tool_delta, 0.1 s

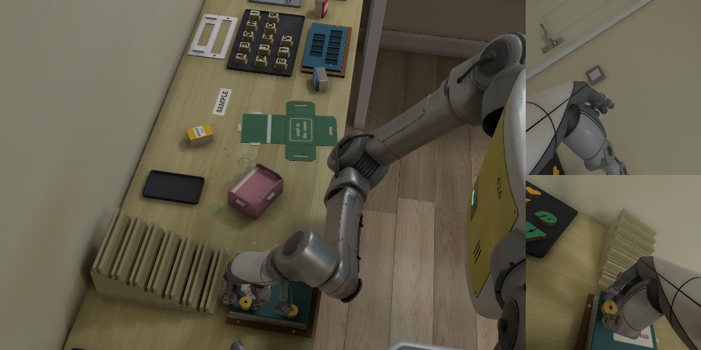R -19 1127 648, 0 100 -1, -90 0 44, 16, tips 16 34 134, 26 67 135, 6 65 135, -11 47 60. L -66 806 351, -67 -12 73, 74 2 68, 104, tips 9 10 133, 25 -112 135, 6 -113 135, -11 -113 131. Base. Camera 1176, 1 76 65, 100 -1 0

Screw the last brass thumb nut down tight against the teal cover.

R501500498500500498487t500501500i499500500m499500500r500500500 L500500500500500500500 B500500500
